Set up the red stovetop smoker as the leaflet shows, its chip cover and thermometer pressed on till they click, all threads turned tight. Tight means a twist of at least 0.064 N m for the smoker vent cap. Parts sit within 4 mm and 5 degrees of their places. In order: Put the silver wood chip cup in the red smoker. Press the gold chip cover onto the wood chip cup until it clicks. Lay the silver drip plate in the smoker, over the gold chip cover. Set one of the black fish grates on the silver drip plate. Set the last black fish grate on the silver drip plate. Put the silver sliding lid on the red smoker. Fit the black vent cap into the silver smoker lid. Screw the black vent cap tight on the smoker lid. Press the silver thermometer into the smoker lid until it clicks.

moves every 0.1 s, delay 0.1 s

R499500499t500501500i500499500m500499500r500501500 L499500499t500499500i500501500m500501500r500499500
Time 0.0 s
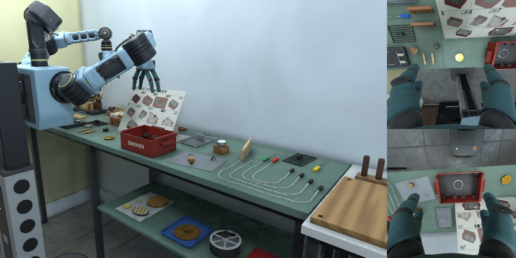C516 R446549600500600500426500567112t519434631i519566631m481566631r481434631e452505524 L383542678500600500574500433112t519566631i519434631m481434631r481566631e309501661

Rt500512500i500488500m500488500r500512500 L497502501t500488500i500512500m500512500r500488500
L493507504500499500500t500488500r500488500
Rt500511499i500489499m500489499r500511499 L485517510500498500500t500489500i500511500m500511500r500489500
Rt500511499i500490499m500490499r500510499 L476529518500496500500t500489500i500511500m500511500r500489500
Rt500501500i500499500m500499500r500501500 L467539524500494500500t500489500i500511500m500511500r500489500
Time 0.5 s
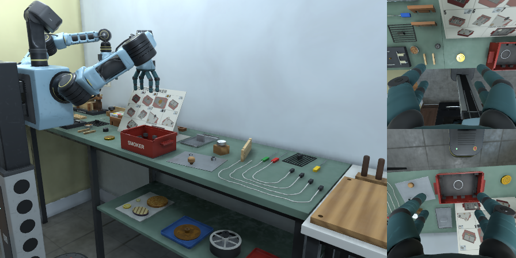C516 R446549599500600500426500567089t519448631i519553631m481553631r481447631e452505524 L381545680500600500575500434090t519553631i519446631m481446631r481554631e308502661

Rt500514500i500478500m500478500r500522500 L462546528500492500500t500490500i500511500m500511500r500489500
Rt500504500i500495500m500495500r500505500 L460549530500489500500t500495500i500509500m500509500r500491500
R499499499t500518499i500474498m500474498r500526498 L460550530500487500500t500480497i500532495m500532495r500468495
Rt500497500i500505499m500505499r500495499 L460550530500485500500t500493499i500510499m500510499r500490499
L460550529501484500500t500504500i500494500m500494500r500506500
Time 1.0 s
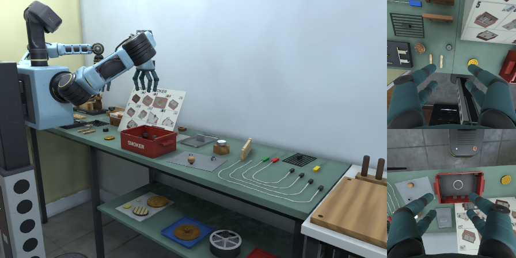C516 R446549600500600500426500567054t519463631i519533631m481533631r481467631e452505524 L364566693500600499585500447041t519531630i519474630m481474630r481526630e293514666

L460550530501484500500e474533505
L460550530501483500500e477533504
Ri500502500m500502500r500498500 L460550530500484500500i500496500m500496500r500504500
L460549530500485500500
L461549529501488500500e485527500
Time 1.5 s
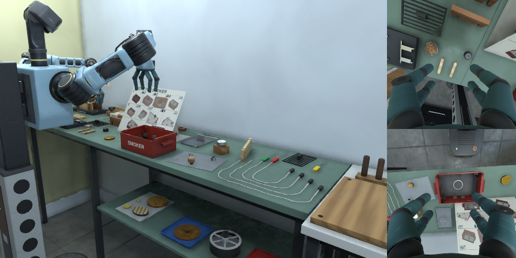C516 R446549600500600500426500567074t519455631i519545631m481545631r481455631e452505524 L350585705500600499594499465065t519541631i519459631m481459631r481541631e284524668

L464548527501490501500
L469547523501492501500
L475544518501494500500
L483539512501496500500
L489533507
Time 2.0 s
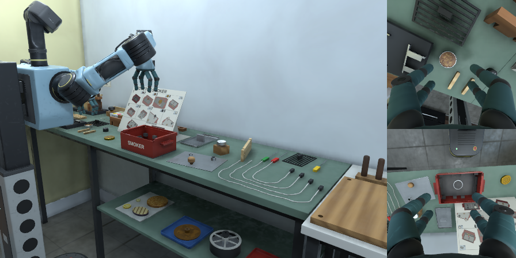C516 R446549600500600500426500567074t519455631i519545631m481545631r481455631e452505524 L337606716500600499598500478066t519541631i519459631m481459631r481541631e280534668

L495525503
L498518500
L500510499
hold
hold
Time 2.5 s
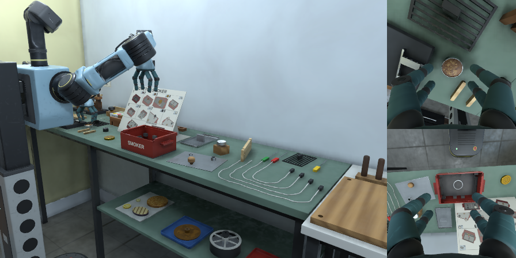C516 R446549600500600500426500567074t519455631i519545631m481545631r481455631e452505524 L336614717500600500598500479066t519541631i519459631m481459631r481541631e281536668

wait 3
L500498498
R500499497
hold
hold
L499499498
hold
hold
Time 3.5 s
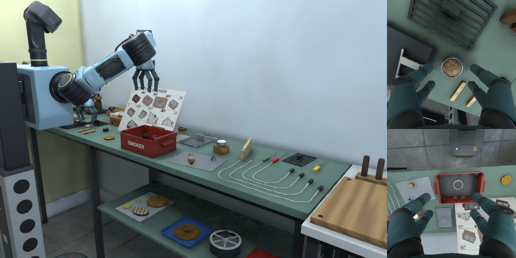C516 R446549599500600500426500567074t519455631i519545631m481545631r481455631e452505523 L336614717500600500598500479066t519541631i519459631m481459631r481541631e280536668

L500506499t500495500i500505500m500505500r500495500
L501513499
L501518500t500495500
L501518500t500495500i500505500m500505500r500495500
L500516500t500495500i500505500m500505500r500495500
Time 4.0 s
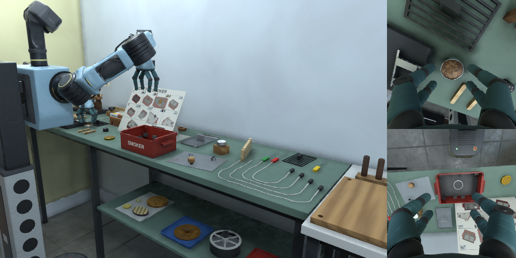C516 R446549599500600500426500567074t519455631i519545631m481545631r481455631e452505523 L336617717500600500598500479057t519536631i519463631m481463631r481537631e281537669

L500514499t500495500i500505500m500505500r500495500
L500510498t500495500i500505500m500505500r500495500
L500507498t500495500i500505500m500505500r500495500
Lt500495500i500505500m500505500r500495500
Lt500495500i500506500m500506500r500494500
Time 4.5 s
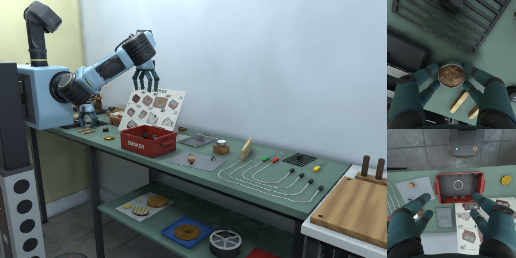C516 R446549599500600500426500567074t519455631i519545631m481545631r481455631e452505523 L336623717500600500598500479042t519528631i519471631m481471631r481529631e283539669

Lt500499500i500501500m500506500r500494500
Lm500501500r500494500
Lt500496499i500506499m500506499r500495499
Lt500489497i500516496m500515496r500487496
Lt500487496i500521494m500520494r500482494
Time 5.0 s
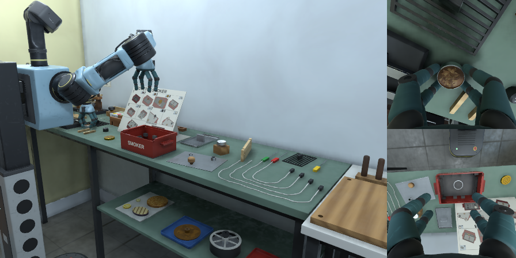C516 R446549599500600500426500567074t519455631i519545631m481545631r481455631e452505523 L336623717500600500598500479039t519527631i519472632m481473632r481525632e283539669

hold
hold
L500493499t500488497i500520494m500519494r500482494
L500486499i500521493m500520493
L500471499
L500458499t499487496i500522493m500520493r500481493
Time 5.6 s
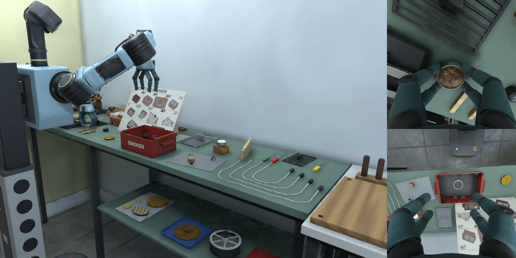C516 R446549599500600500426500567074t519455631i519545631m481545631r481455631e452505523 L336622717500600500598500479035t519525630i519474631m481475631r481524631e283539669

L500448498m500520493r500480493
L499444498t499485496i500524492m500523492r500478492
L500448498i500526491m500524491r500476491
L499456499
L500468499t499484495
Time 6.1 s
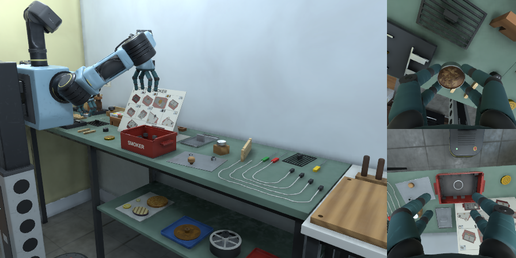C516 R446549599500600500426500567074t519455631i519545631m481545631r481455631e452505523 L336601717500600500598500479034t519524630i519474631m481475631r481524631e278534667

L500478499
hold
L500494498
hold
hold
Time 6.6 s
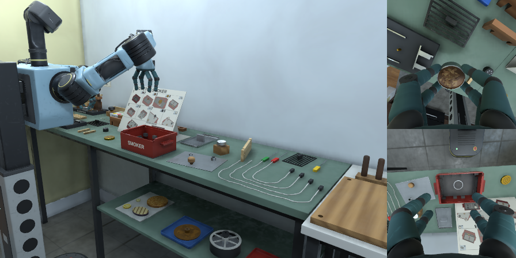C516 R446549599500600500426500567074t519455631i519545631m481545631r481455631e452505524 L336594717500600500598500479034t519524630i519474631m481475631r481524631e278533667

hold
L500499499
R501500498
R503499495501499500500
R507498491501497500500e499499491
R511497487502495500500e498498485
R515496482503493500500e497497478
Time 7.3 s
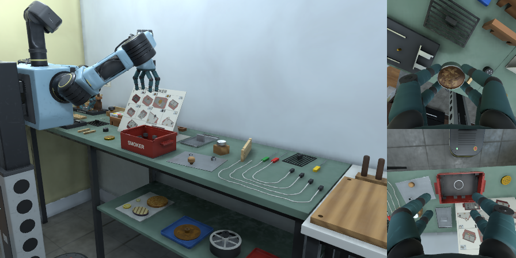C516 R447549598500600501425499566074t519455631i519545631m481545631r481455631e452506522 L336594717500600500598500479034t519524630i519474631m481475631r481524631e278533667

R518496477504491500500e496499472
R521496472506488500500e495501466
R522496469507485501500e494504461
R521498466509483502500e493508457
R518501465511480503500e493514455
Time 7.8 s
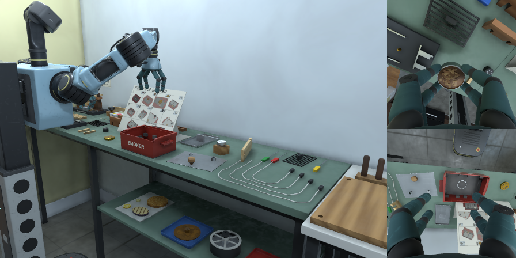C516 R455547589499600508416494553074t519455631i519545631m481545631r481455631e450506510 L336594717500600500598500479034t519524630i519474631m481475631r481524631e278533667

R513505467514476504500e493522453
R507508470518471504500e493529455
R500511477521467504500e494536458
R491514485525462503500e496544464
R481515496529456502500e499550472
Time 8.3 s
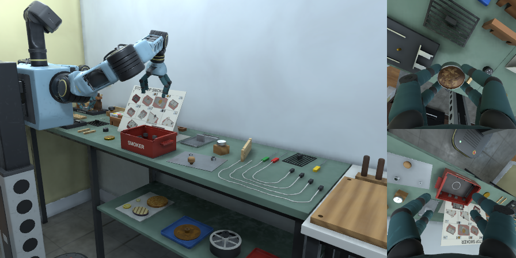C516 R458550577487595529403481516074t519455631i519545631m481545631r481455631e447515491 L336594717500600500598500479034t519524630i519474631m481475631r481524631e278533667

R472515510535450498500e504560483
R468513527542445490500e509568498 Le501499500
R471512547548445481500e515576516
R478513568550453477500e519579538
R479516587546465482500e520577558
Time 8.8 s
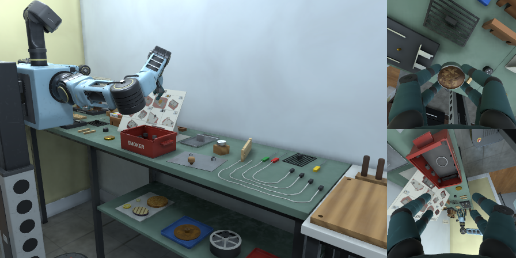C516 R448555586465574558418505443074t519455631i519545631m481545631r481455631e449540485 L336594717500600500598500479034t519524630i519474631m481475631r481524631e278533667

R470520597537474492500e518564574
R453523596525477500500e515543582
R436524584511474502500e512522587
R425524564498468499500e509501590
R426521540488463493500e506479590
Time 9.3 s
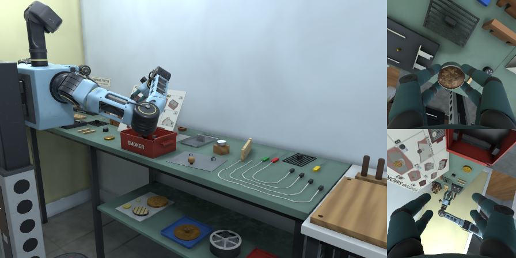C516 R432563623443551565448539424074t519455631i519545631m481545631r481455631e456564513 L336594717500600500598500479034t519524630i519474631m481475631r481524631e278533667

R436517518480459487500e502459584
R453511500476459482500e496447577
R470503491474461478500e489435570
R484494492475465473500e479430567 Le503500501
R492486502480470469500e467429564
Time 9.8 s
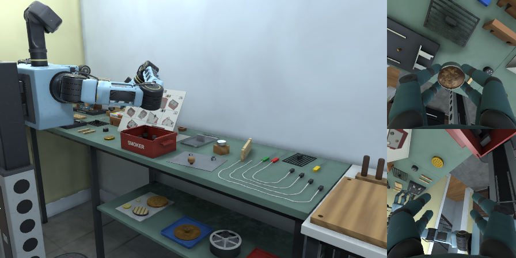C516 R409569628436577504510513401074t519455631i519545631m481545631r481455631e456544552 L336594717500600500598500479034t519524630i519474631m481475631r481524631e278533667

R491480518489476467500e455436564
R484478533498481469500
R475480543506485474500
R468483546510487478500e443478546
R463486544512488482500e444487539
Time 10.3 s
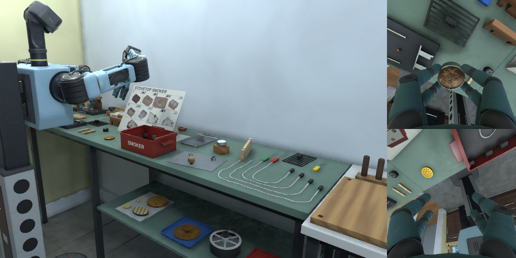C516 R404563639470594484537496407074t519455631i519545631m481545631r481455631e441526572 L336594717500600500598500479034t519524630i519474631m481475631r481524631e278533667

R462489538512490485500e448492532
R463491532511491487500e452495525
R466493526510492489500e457497520
R469495520509493491500e463498516
R474497515507495493500e468499512
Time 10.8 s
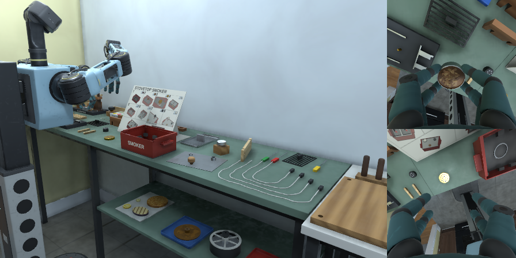C516 R390559655494600495551499414074t519455631i519545631m481545631r481455631e418521586 L336594717500600500598500479034t519524630i519474631m481475631r481524631e278533667

R479498511505496494500e473500508
R485498507504497496500e480500506
R490498503
R495499500502499499500
hold
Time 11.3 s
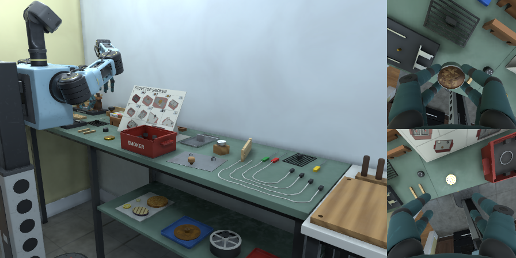C516 R384558658500600499554500416074t519455631i519545631m481545631r481455631e411521589 L336594717500600500598500479034t519524630i519474631m481475631r481524631e278533667

hold
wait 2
Lt499485496i501526491m501524491r501476491
R501499497 Li501526491m501524491r501476491
Li501526491m501524491r501476491
Li501526491m501524491r501476491
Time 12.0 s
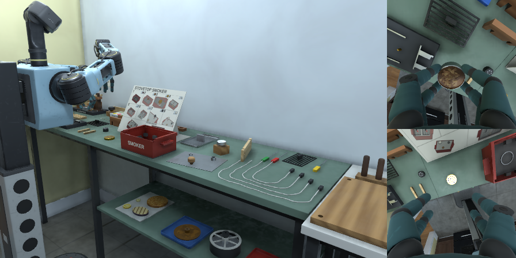C516 R383558658500600500554500416074t519455631i519545631m481545631r481455631e411521588 L336594717500600500598500479034t519525631i519474631m481475631r481524631e278533667

Li501526491m501524491r501476491
Li501525491m501524491r501476491
R500500498 Li501525491m501524491r501476491
Li501526491m501524491r501476491
R500504498 Li501526491m501524491r501476491
R500510498 Li501526491m501524491r501476491
R500523498 Li501525491m501524491r501476491
R500538498 Li501525491m501524491r501476491
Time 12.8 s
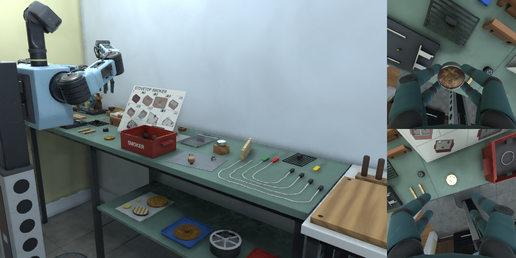C516 R384560658500600500554500416074t519455631i519545631m481545631r481455631e412521588 L336594717500600500598500479034t519525631i519474631m481475631r481524631e278533667

R500553498 Li501526491m501524491r501476490
R501562497 Li501526491m501524491r501476490
R501566497 Li501526491m501524491r501476491
R500567497 Li501525491m501524491r501476491
R500566498 Li501525491m501524491r501476491
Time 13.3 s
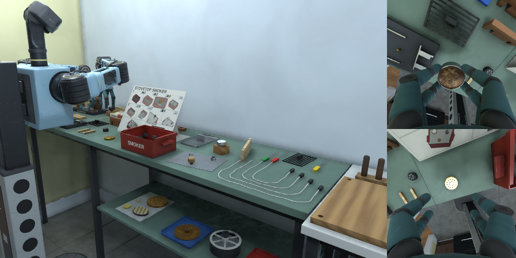C516 R384582658500600500554500416074t519455631i519545631m481545631r481455631e417531589 L336594717500600500598500479034t519525631i519474631m481475631r481523631e278533667

R499563498 Li501525491m501524491r501476491
R499557498 Li501525491m501524491r501476491
R500550498 Li501526491m501524491r501476491
R500542498 Li501526491m501524491r501476491
R501534498 Li501525491m501524491r501476491
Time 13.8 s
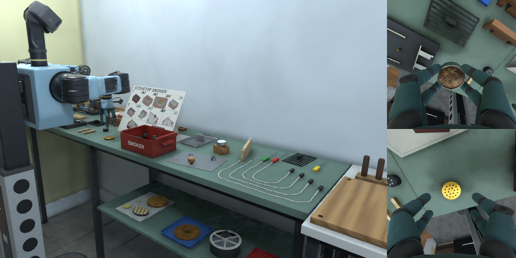C516 R384608658500600500554500416074t519455631i519545631m481545631r481455631e417544589 L336594717500600500598500479034t519525631i519474631m481475631r481523631e278533667

R500525498 Li501525491m501524491r501476491
R500517498 Li501526491m501524491r501476491
R500509498 Li501526491m501525491r501476491
R500504498 Li501526491m501525491r501476491
Li501525491m501524491r501476491
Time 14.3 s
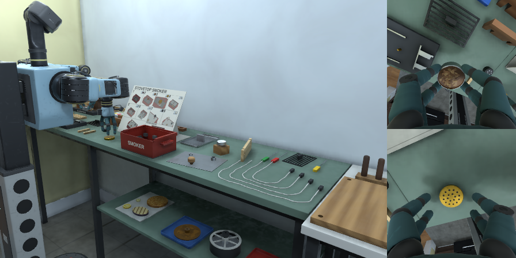C516 R384616658500600500554500416074t519455631i519545631m481545631r481455631e416548589 L336594717500600500598500479034t519525631i519474631m481475631r481523631e278533667

Li501525491m501524491r501476491
Li501526491m501524491r501476491
Li501526491m501525491r501476491
R500501499t500505500i500495500m500495500r500505500 Li501526491m501525491r501476491
R501506499 Li501526491m501524491r501476491
R501512499t500505500i500495500m500495500r500505500 Li501526491m501524491r501476491
R502515500t500505500i500495500m500495500r500505500 Li501526491m501524491r501476491
R501515500t500505500i500495500m500495500r500505500 Li501526491m501525491r501476491
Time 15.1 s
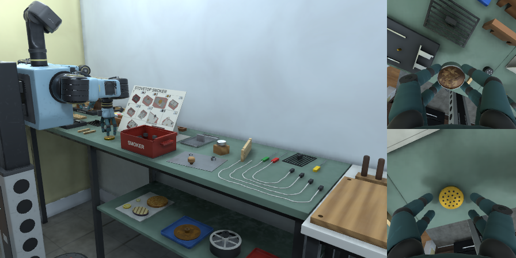C516 R384618658500600500554500416065t519460631i519541631m481541631r481459631e416549589 L336594717500600500598500479034t519525631i519474631m481475631r481523631e278533667

R501514499t500505500i500495500m500495500r500505500 Li501526491m501525491r501476491
R500511498t500505500i500495500m500495500r500505500 Li501526491m501524491r501476491
R501509498t500505500i500495500m500495500r500505500 Li501526491m501524491r501476491
R500506498t500505500i500495500m500495500r500505500 Li501526491m501525491r501476491
Rt500505500i500495500m500495500r500505500 Li501526490m501525490r501476490
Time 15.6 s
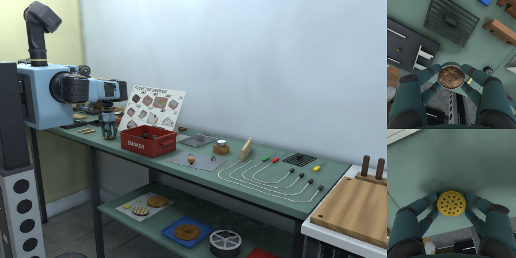C516 R384623659500600500554500416049t519468631i519533631m481533631r481467631e414552590 L336594717500600500598500479034t519525631i519474631m481475631r481523631e278533667

R500501498t500505500i500495500m500495500r500505500 Li501526490m501525490r501476490
Rt500500499i500495500m500499500r500505500 Li501526491m501524491r501476491
Rt500509498i500487497m500487497r500513497 Li501525491m501524491r501476490
Rt500525492i500464486m500463486r500536486 Li501525491m501524491r501476490
Rt500537482i500449468m500447468r500552468 Li501525491m501524491r501476490
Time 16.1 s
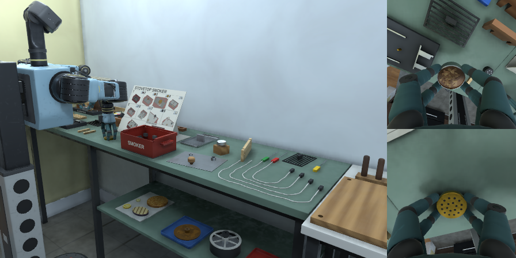C516 R384624659500600500554500416040t519472631i519529631m481530631r481471631e414552590 L336594717500600500598500479034t519525631i519474631m481475631r481524631e278533667

Rt500539479i500446462m500445462r500554462 Li501525491m501524491r501476491
Rt499537480 Li501525491m501524491r501476491
Rt498535482 Li501525491m501524491r501476491
Li501526491m501524491r501476491
R500495499 L502499494i502526490m502524491r501476490
R500488499 L506499487i502525490m502524491r502476490
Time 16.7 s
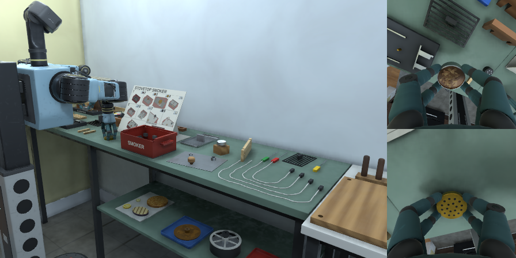C516 R384624659500600500554500416034t520476629i519527631m481529631r481472631e414552590 L336594717500600500598500479034t519525631i519474631m481475631r481524631e278533667

R502474497 L514499474500501500500i502525491m502524491r502476491
R505459494t498529487i500453471m500451471r500548471 L523498460500502500500i502525491m502524491r502476490
R513449488t498524491i501459479m501457479r501542479 L531498447500503500500i502525491m502524491r502476490
R522446480500499500500t498526489i501457476m501454475r501545475 L535498439500505500500i502525491m502524491r502476490
R533453471499497500500t498530487i501452471m501450470r501549470 L537499434500506499500i502525491m502524491r502476490
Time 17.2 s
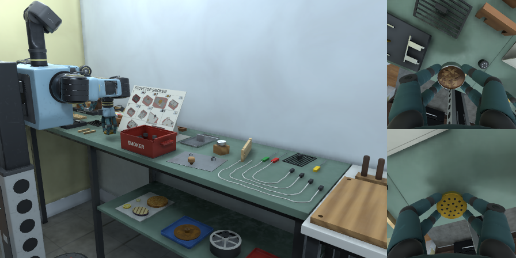C516 R385613658500600500554500416035t520476629i519527631m481529631r481472631e419547589 L342594707500600500597500477034t519525631i519474631m481476631r481524631e277533666

R543463464499495500500t498534483i501449465m501446464r501552464 L537499433499507499500i502525491m502524491r502476491e511493504
R549475459499494500500t498535482i501447462m501445461r501554461 L538499433499507499500i502525491m502524491r502476491e517490506
R553485455499493500500 L538499433499508500500i502525491m502524491r502476491
R555491454499492500500i501448463m501446462r501553462 L538499433499509500500i502525491m502524491r502476490
R555494453499491500500 L537499433499510500500i502525491m502524491r502476490
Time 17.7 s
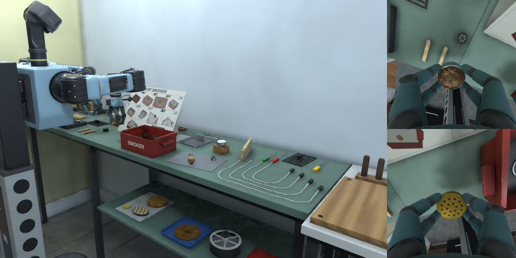C516 R401599644500600501559500419034t520476629i519527630m481529631r481472631e439539577 L356594681500600501595500468034t519525631i519474631m481476631r481524631e281530668

R555494453499490500500 L537499433499511500500i502525491m502524491r502476491
R555494453499489500500 L537499433499511500500i502525491m502524491r502476491e548486507
R556495453499490500500 L538500433499511500500i502525491m502524491r502476490e553485505
R556495453499490500500 L538500433499511500500i502525491m502524491r502476490e558486502
R555495453499492500500 L538499432499511499500i502525491m502524491r502476491e561488498
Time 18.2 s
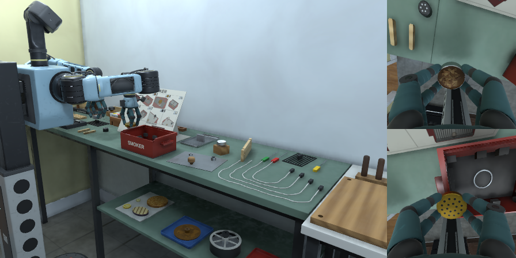C516 R425597624500600500571501429034t520476629i519527630m481529631r481472631e457537551 L373594652500600501589501453034t519525631i519474631m481476631r481524631e303524671

R554495454499493500500 L538499432499510499500i502525491m502524491r502476491
R549496458499495500500 L538499433499509499500i502525491m502524491r502476491
R543496464499496499500 L537499433500508499500i502525491m502524491r502476490
R532497472499497499500 L537500434499507500500i502525491m502524491r502476490
R522497481 L537500434499506499500i502525490m502524490r502476490
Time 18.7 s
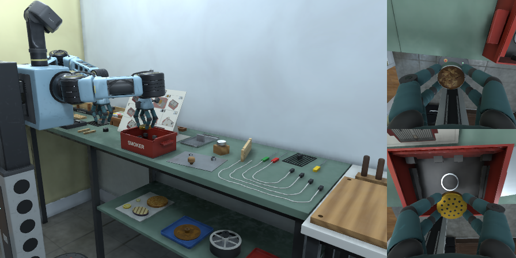C516 R446595607500600500576500435034t520476629i519527630m481529631r481472631e461537530 L388593625500600501582501442034t519525631i519474631m481476631r481524631e329521666

R512498488t498532485i501450467m501448466r501551466 L534499439499505499500i502525491m502524491r502476491e558498469
Rt498526489i501456475m501454474r501545474 L530499446499504499500i502525491m502524491r502476491
R501499498t498524491i502459479m502457478r502542478 L523499458i502525490m502524491r502476490
Rt498526490i502457476m501454475r501545475 L516500470i502525490m502524491r502476490
Rt499530487i501453471m501450469r501549469 L509500482500501499500i502525490m502524491r502476490
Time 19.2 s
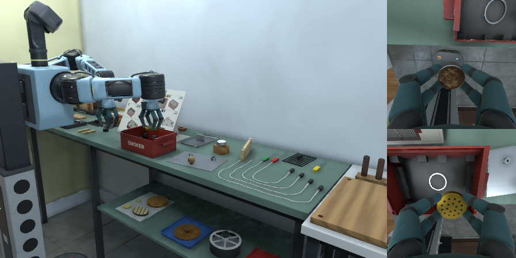C516 R450594602500600499577500436035t520475629i519527630m481529631r481472631e461537527 L399593604499600500578501438034t519525631i519474631m481476631r481524631e346520656

Rt499533484i501449466m501446464r501552464 Li502525491m502524491r502476490
Rt499535483i501448463m501445461r501554461 Li502525491m502524491r502476490
Ri501448463m501445461r501553462 L499499499i502525491m502524491r502476490
Rt498534483i501448463m501446462r501553462 Li502525491m502524491r502476490
Ri501448463m501446462r501553462 Lt499485496i502525491m502524491r502476490
Ri501448462m501446461r501553461 Li502525491m502524491r502476491
Ri501448462m501446461r501553461 Li502525491m502524491r502476491
